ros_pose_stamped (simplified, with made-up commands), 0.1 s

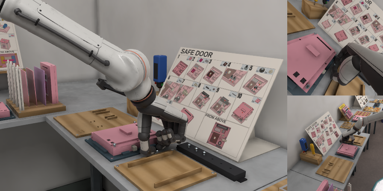R 284 -570 -9, 1 1 -100, 70 -71 0, 2, tips 24 50 155, 26 84 156, 9 62 105, -14 57 94, -30 56 85. Base. Camera -509 -517 362, 97 -2 -25, -2 -100 1
pose: {position: {x: 0.2841, y: -0.5704, z: -0.0088}, orientation: {x: -0.924, y: -0.381, z: -0.005, w: 0.002}}
gripper: {position: 0.0021}
thumb: {thumb_x: 0.0240, thumb_y: 0.0496, thumb_z: 0.1547}
index: {index_x: 0.0256, index_y: 0.0839, index_z: 0.1564}
middle: {middle_x: 0.0091, middle_y: 0.0621, middle_z: 0.1054}
ring: {ring_x: -0.0139, ring_y: 0.0573, ring_z: 0.0936}
little: {little_x: -0.0304, little_y: 0.0557, little_z: 0.0849}
base: {forward: 0.0000, left: 0.0000, turn_left: 0.000}

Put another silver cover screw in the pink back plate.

pose: {position: {x: 0.2841, y: -0.5705, z: -0.0088}, orientation: {x: -0.924, y: -0.381, z: -0.005, w: 0.002}}
gripper: {position: 0.0002}
thumb: {thumb_x: 0.0240, thumb_y: 0.0546, thumb_z: 0.1547}
index: {index_x: 0.0256, index_y: 0.0789, index_z: 0.1564}
middle: {middle_x: 0.0088, middle_y: 0.0614, middle_z: 0.1058}
ring: {ring_x: -0.0146, ring_y: 0.0573, ring_z: 0.0939}
little: {little_x: -0.0301, little_y: 0.0558, little_z: 0.0850}
base: {forward: 0.0001, left: 0.0002, turn_left: 0.000}
